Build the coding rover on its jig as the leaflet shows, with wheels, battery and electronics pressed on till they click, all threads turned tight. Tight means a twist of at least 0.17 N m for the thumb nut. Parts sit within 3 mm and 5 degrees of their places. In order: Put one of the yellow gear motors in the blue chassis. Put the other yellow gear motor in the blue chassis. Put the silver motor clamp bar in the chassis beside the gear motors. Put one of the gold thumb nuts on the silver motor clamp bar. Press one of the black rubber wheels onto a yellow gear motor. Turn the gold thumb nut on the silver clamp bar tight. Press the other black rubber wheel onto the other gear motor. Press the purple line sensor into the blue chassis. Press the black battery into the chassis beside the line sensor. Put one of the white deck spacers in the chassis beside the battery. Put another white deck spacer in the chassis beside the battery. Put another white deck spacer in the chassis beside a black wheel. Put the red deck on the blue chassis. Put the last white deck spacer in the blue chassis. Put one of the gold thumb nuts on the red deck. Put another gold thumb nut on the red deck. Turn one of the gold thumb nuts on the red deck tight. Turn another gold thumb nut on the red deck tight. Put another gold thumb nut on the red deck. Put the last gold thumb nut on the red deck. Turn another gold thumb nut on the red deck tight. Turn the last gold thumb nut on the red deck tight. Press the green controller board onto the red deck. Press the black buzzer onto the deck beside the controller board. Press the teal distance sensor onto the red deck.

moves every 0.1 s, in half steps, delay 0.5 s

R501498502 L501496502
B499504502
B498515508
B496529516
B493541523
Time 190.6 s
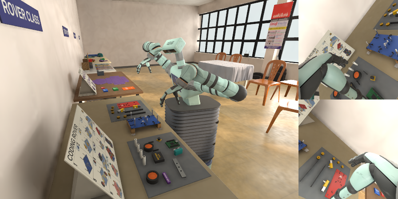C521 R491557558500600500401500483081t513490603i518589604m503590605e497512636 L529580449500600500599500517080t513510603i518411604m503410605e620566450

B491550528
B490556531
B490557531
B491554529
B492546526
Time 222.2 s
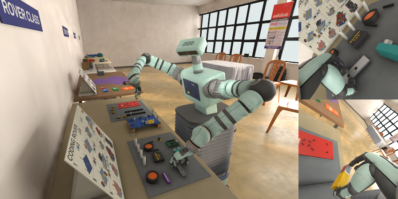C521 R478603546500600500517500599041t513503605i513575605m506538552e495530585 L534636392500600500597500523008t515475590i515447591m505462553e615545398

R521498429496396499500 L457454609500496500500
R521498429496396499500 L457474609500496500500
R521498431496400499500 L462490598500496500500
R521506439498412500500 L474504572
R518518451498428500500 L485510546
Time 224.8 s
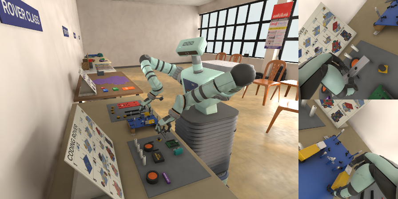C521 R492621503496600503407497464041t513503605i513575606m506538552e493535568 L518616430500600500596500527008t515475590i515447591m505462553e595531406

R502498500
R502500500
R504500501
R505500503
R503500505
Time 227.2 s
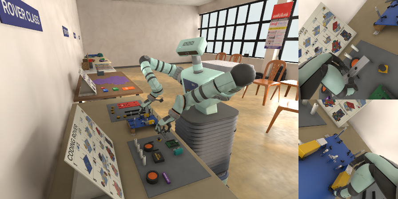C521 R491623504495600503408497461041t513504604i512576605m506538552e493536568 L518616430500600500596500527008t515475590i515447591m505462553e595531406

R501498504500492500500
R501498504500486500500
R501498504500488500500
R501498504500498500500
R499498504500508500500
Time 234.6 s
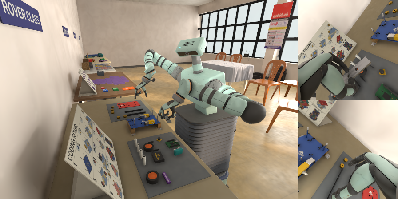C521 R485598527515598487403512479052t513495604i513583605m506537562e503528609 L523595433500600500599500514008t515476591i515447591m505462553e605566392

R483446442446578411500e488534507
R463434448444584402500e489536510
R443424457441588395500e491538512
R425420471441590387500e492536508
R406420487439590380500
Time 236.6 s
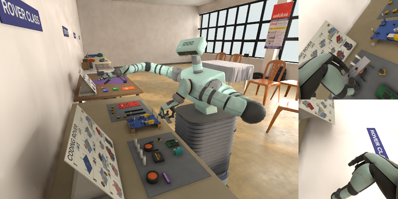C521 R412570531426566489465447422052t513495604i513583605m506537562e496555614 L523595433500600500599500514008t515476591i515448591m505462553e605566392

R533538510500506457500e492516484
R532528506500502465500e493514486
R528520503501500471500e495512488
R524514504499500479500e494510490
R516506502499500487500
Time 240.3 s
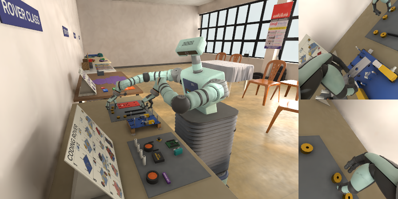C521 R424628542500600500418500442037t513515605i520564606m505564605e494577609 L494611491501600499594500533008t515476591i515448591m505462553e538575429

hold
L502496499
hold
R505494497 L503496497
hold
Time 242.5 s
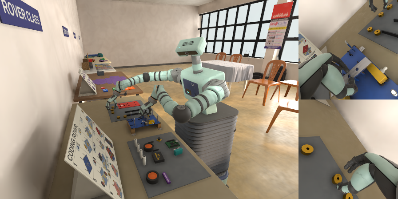C521 R424627542500600500418500442036t513515605i520564606m505563605e494577609 L493620492503599511594493534008t515476591i515448591m505462553e542585426

hold
hold
hold
L502496499t500497499i500503499
L502494499t500500501i500501500
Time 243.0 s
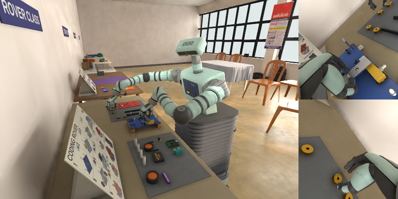C521 R424627542500600500418500442036t513515605i520564606m505563605e494577609 L493624492503599511594493535008t515476591i515448591m505462553e543587426

L502492499t500501500i500499500
L504492501t500502500i500498500
L504486501t500503499i500497500
L502476499t499505500i499493500m500501504
L502460499m500502506
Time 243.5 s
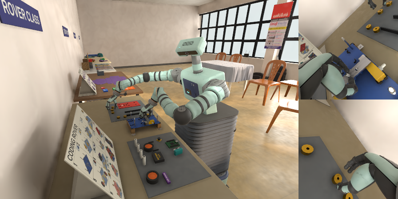C521 R424627542500600500418500442036t513515605i520564606m505563605e494577609 L493624492503599511594493534008t515476591i515448591m505462553e543587426

L502448500m500501506
L502448500t500501500m500500505
L502456500m500499504e496480501
Le498498501
L502496499
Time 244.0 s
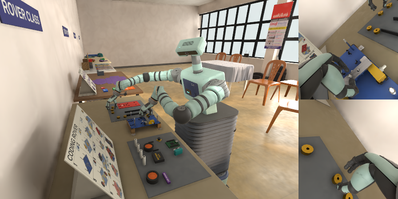C521 R424627542500600500418500442036t513515605i520564606m505563605e494577609 L494620492503599511594493534014t514480591i514443591m505463555e542583426

L502502499m500500501
hold
hold
hold
hold
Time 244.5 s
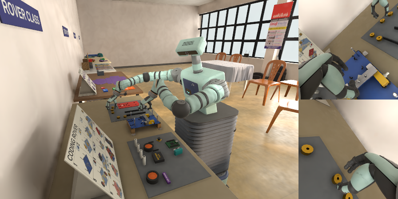C521 R424627542500600500418500442036t513515605i520564606m505563605e494577609 L493610492503599511594493534017t514482591i514440591m505463562e540578426

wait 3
Lt500500501i500499502m500500501
Lt501505507i500493509m499499510
Lt500515513i501482514m499490528
Lt502525512i504475511m499465540
Lt500524506i506480504m501453532
Lt498516500i503492500m501456516
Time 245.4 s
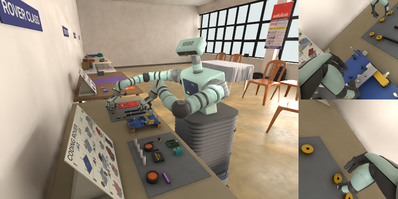C521 R424627542500600500418500442036t513515605i520564606m505563605e494577609 L493611492503599511594493534017t514482591i514440592m505463562e540578426

Li503497499m501474503
Li502497499
hold
R504500499 L504498491498502500500t500496501i501504500m500504499
R504506499 L505498470496504499500i500505500
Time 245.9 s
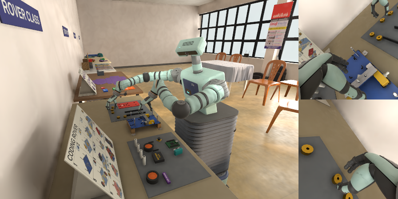C521 R424627542500600500418500442036t513515605i520564606m505563605e494577609 L493611492503599511594493534078t514508604i518414605m505422606e540578426

R505514497 L508496440490508498500t500495501i500504500m500504500
R505524497 L511496404483514496500t500494500i500500499m500505500
R502526499 L513498380479518495500i500497498
R502518499 L513498369476518496500e576510432
R504508499t500505500i500494500m500496500 L516498368476518498500t500496501m500502500e581512439
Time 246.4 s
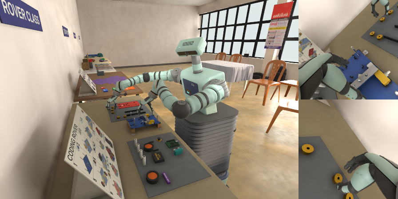C521 R424628542500600500418500442036t513515605i520564606m505563605e494578609 L494611489504599509594493533079t513508604i520418606m505414605e542578424

L516496368476518498500t499500500i501494498m500501500e583506446
R502498500m500496500 L514498367476518498500t500501500i501497498
Rt500504500i500494500m501496500 L514498367473518500500i501497498
R502496500t500504500i500494500m501496500 L516498368473518500500t500501500i500498498
Rt500505500i500494500m500496500 L515498370475518502500i500497498
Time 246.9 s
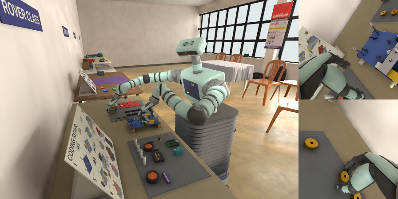C521 R424635541500600500418500442034t513516605i520563606m505563605e494581609 L497611456507599489598495519069t513501604i519421607m505419605e561579406

Rt500505500i500494500m500495500 L513504369475518502500i500497498
Rt500500499i500499499m500495500 L516516368475518502500t500498500i500493498
R502490500m500495500 L515536370474518504500t500492501i500495499m500503500
R502478500t501507498i499495498m500499499 L514558376476518506500t500487501i500499500m500506500
R509456496500494500500t501514497i499493498m500498498 L513560396480516505500t500486500i500502500m500507500
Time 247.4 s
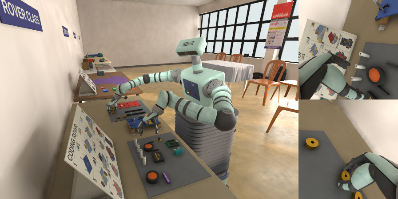C521 R424635541500600500418500442021t513522605i520554606m506556605e494581609 L500611418503594465600498502069t513502604i520421607m505420605e585576395

R522430487500484500500i499493499 L511544431485510503500t500506499i500501499m500497500
R546414470500462500500 L507526463491506502500
R576410449500434500500i499492498m499496498 Li501499498
R599424433500416500500t502513497i499491497m499494498 Li500500499
R611444424500406498500t502514496i498490497
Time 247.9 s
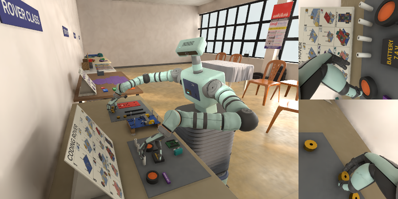C521 R425630541500600500420500441019t513522604i520553605m506554605e494579609 L503622383492584446599500486057t513491605i520419607m505425605e602576393

R614466421500402498500
R614484421499402498500t502515496
R614494421499402498500
R616496421500402498500
R616498421500402498500
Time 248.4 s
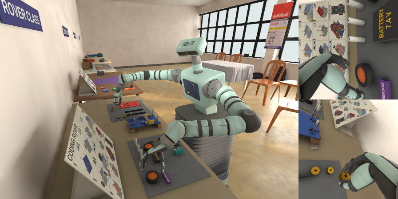C521 R446610526499600501470500405018t512523604i521552606m505553605e493573608 L503626378490582443599500483069t513502604i520420605m505420605e603577393

R614498421499402498500
R599500432499416498500 L502498500
R573504452500440500500
R545510474500464500500
R518520492498484500500
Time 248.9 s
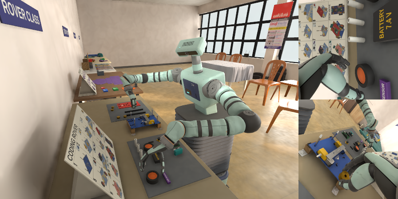C521 R477608504499600501559501419018t512523604i520553606m505553605e488577587 L503626378490582443599500483069t513502604i520420605m505420605e603577393

R504518501t502512497m500497499 L501494504
Rt502510498i499492497m500498499
R501500502
hold
hold
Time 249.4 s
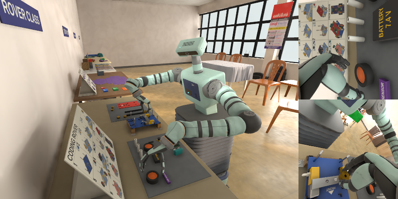C521 R494612491500600500591500458018t512523604i520553606m505553605e488579568 L503626377490582444599500483069t513502604i520420605m505420605e603577393

hold
hold
R501496506t502512497i499492498m500497499 L499496506
hold
R501498504 L501494504
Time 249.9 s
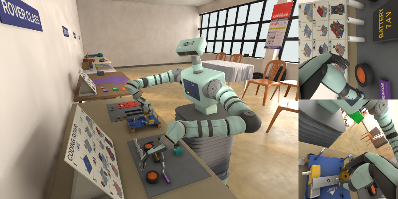C521 R494613491500600500591500458018t512522605i520552605m505553605e488580568 L503626377490582444599500483069t513502604i520420605m505420605e603577393

Rt502513497i498491497
hold
hold
R499502504m500496499
R498508508t503514496i498490497
R499510506
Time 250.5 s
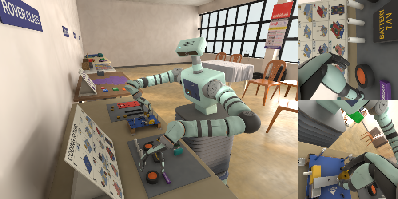C521 R494613492500600500591500458018t512523605i521552606m505554605e488580569 L503626378490582444599500483069t513502604i520420605m505420605e603577393

R502506500
R504504499502500500500
R504504499t502514496
R502506499t502512497i499490497m500497499
R501510502t501510497i499491497m500498499
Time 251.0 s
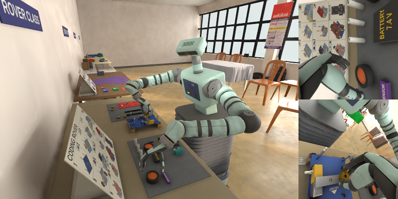C521 R493615492500600500591500458018t512523605i520552606m505553605e488581570 L503626378490582444599500483069t513502604i520420605m505420605e603577393

R501506504
hold
R501498504t502511497 L501496502
Rt502512497i498490497m500497499
Rt502513497
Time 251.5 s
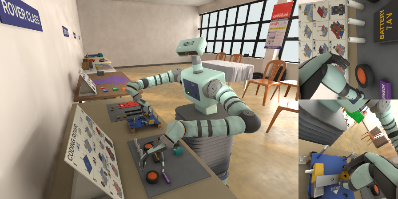C521 R494617492500600501591500458018t513523605i520553606m505553605e489583569 L503626378490582444599500483069t513502604i520420605m505420605e603577393

Rt502514497m500496499 L501500502
Rt502513497m500497499 L504506501
R501498502500528500500t502512497 L504516501
R501498502500574500500t502509498i499491497m500498499 L501528502
R499498504500602502500t502507498i499493498m500499500 L501528502
R499498504498608501500t502506499i499495499m500499500 L501520502t500498500i500502500m500501500
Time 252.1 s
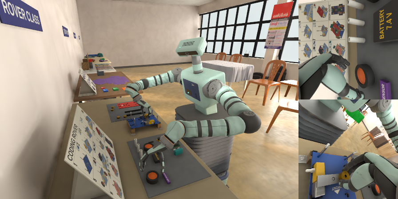C521 R494618492500600500591500458018t512523604i520553606m505553605e489583569 L503626378490582444599500483069t513502604i520420605m505420605e603578393

R500498502498610500500t502505499m500499500 L501508502498500500500t500494500i500506500m500505500
R500498502498610500500 L501502502i500506500
R499498504498608500500 Lt500494500i500506500m500505500
R499498504500608500500t501504499i499496498 Lt500494500i500506500m500505500
R500498502500610502500t501503499 Lt500494500i500506500m500505500
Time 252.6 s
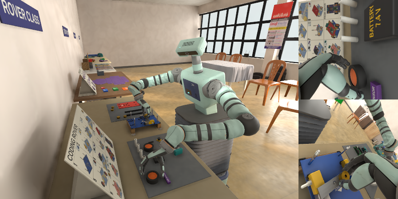C521 R494618492500600501553501415018t512523605i521552606m505555605e489584583 L503633378490582444599500483069t513502604i520420605m505420605e603582393

R500498502500610502500i499496499 Lt500495500i500506500m500505500
R499496504500610502500t500501500i499498500m500499500 Lt500500501i501500500m500505500
R501496504500610502500t500501500i500500501m500501500 Lm500502500
R501496502500550502500t500499500i500501500 Lt500493500i500503500
R501494502500460500500t500499500i500501500m500502500 Lt501486499i500505500m500503500
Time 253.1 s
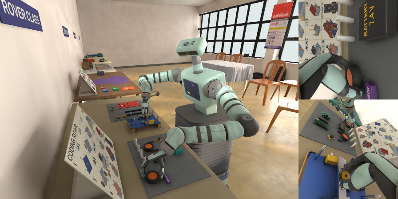C521 R494618492501600501453501412018t513524604i521553606m505555606e487577583 L503634377490582443599500483054t513494604i520428605m505426605e602582393

R501496504499408498500t500498500i500502500m500503500 L501488504t501483498i499507500m500505499
R501496506498394500500t500496500i500503500m500504500 L501478504i499508500m500506499
R501496502498390501500i500504499m500503500 L502458507502498499500i499509500m500507499
R502496500498388501500t500498500 L503438515508496500500
R500496502498390500500i499503499e506524524 L503422540521494499500
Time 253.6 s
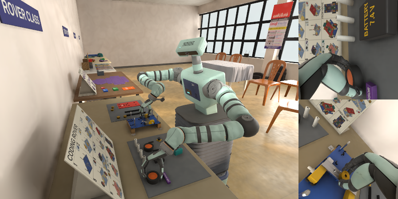C521 R494618492500600501407501463021t513522605i521554606m505556606e487571572 L503634377490582443599500483051t513493605i520429605m505429605e602582393

R498494501496392499500t500502500i499499500m500498500 L503414571536490496500
R500496502496392499500t500504500i499497500m500497499 L503420596547484495500
R500496500498390500500t500508498i499494499m500495498 L504432610555482495500
R502496500498390500500t500505500i500495500m500494500 L506452617561482496500
R504496501498392500500t500502500i500498500m500499500 L506474617562480501500
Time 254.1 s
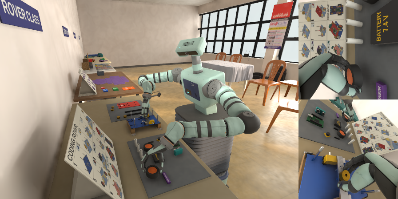C521 R494618492500600502483502401028t513519605i521559606m505560606e488580588 L504624380492584447599500485050t513491605i520429605m505429605e603575393

R504496501500450500500t500505499i499496499m500498499 L507488615561482503500
R503498503500540500500t501511497i499494498m500496498 L508494611559484504500
R502498507500594500500t501512496 L507500590547486503500
R501496506500608500500t502512496i499494498m500495498e502500568 L505508563530490503500
R501496502500610500500t503511497i499493498m500494498 L504510534516494502500
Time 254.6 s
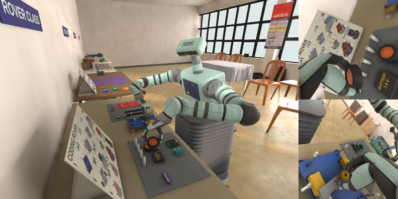C521 R493618492500600500577500436020t513524604i520556606m505556605e488582573 L505608409500600492600500501050t513492605i520429605m505429605e600568392

R502496500500610502500i499492498 L502504511508498502500
R502496500498608501500e497480512
R504496501498608500500 L501498502
R503496503498610500500
R502496500498610501500i499494499
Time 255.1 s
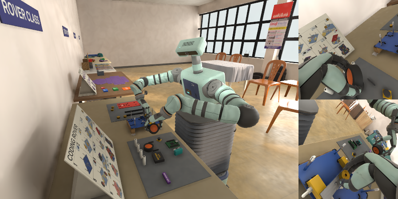C521 R494618492500600501534501406017t512526603i520556605m505555604e488581586 L506608434495595532599500514050t513492605i520429605m505429605e600572393

R502496500500608502500t501505499i499497500m500498500
R502496500502608500500t499500500i500501500m500501500
R502496500501552502500t500499500m500501500
R501494502500462502500t501499500i500502500m500502500
R501496506500408500500t501499500i500503500m500502500
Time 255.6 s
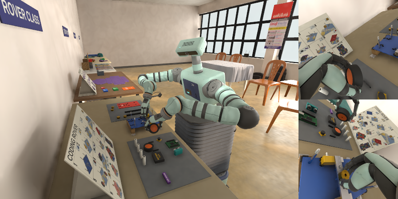C521 R494618492501600500435501424017t512525604i520555605m506554604e487574580 L506609434495594534599500515050t513492605i520429605m505429605e600572392

R501496506500392500500t501499500m500502500
R501496502500388500500
R502498500498388500500
R502496500498390500500
R502496500498392500500i500499500
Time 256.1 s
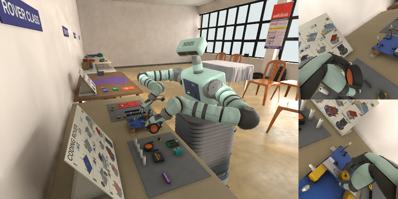C521 R494618492501600500415501447021t512523604i520557605m506556605e487573577 L506609434495594534599500515050t513492605i520429605m505429605e600572392

R500496502499392498500i500498500e503526470
R501496502498390500500i500499500
R504498501498390500500t500504500i500495500m500496500
R504498501500392500500i499499499
R502496500500420500500t500502500i499498500m500499500
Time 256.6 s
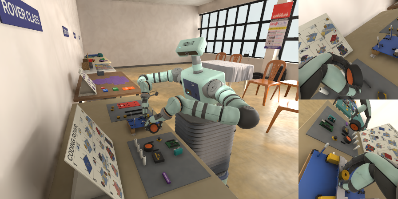C521 R494618492500600501504501400024t513522604i520559605m506558605e488579587 L506609434495594534599500515050t513492605i520429605m505429605e600572392

R502496500500464500500t500506498i499497499m500499499
Rt501511497i499494499m500497499
Rt500508498i500496499m500498499
Rt500505498i500497499
Rt501506498
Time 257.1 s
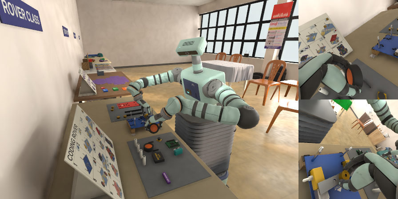C521 R494618492500600500587500450020t513523605i520556605m506556605e488581570 L506609434495594534599500515050t513492605i520429605m505429605e600572393

R501498502500530500500
R501498504500574500500t501508498i499495499m500497499
R503496505500600502500
R501496504500608502500t501509498
R501496502498610500500t502510498i499494499m499496499
